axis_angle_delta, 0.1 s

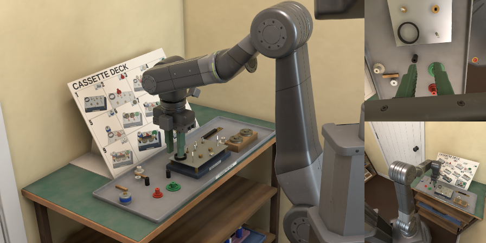R 379 294 894, 1 0 -100, -66 -75 -1, 26. Base. Camera -882 353 1531, 91 -6 -40, -8 -100 -4

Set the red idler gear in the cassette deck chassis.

position: -4.2 2.8 -1.4; rotation: 0.61 0.79 0.01 0.3
base: 0.0 0.0 0.0
